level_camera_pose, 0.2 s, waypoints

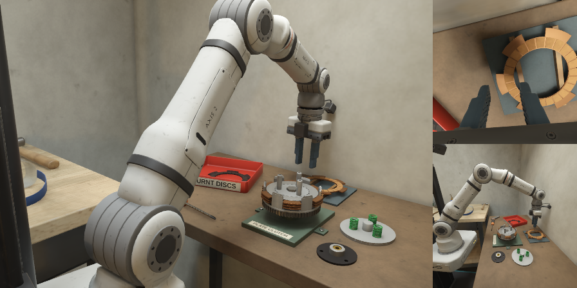R 253 313 976, -1 100 0, 66 0 -75, 36. Camera 384, 0 26 96, 100 -2 0
R563578494499600500566500425036

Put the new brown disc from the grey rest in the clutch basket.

R563587494500600500565500424035
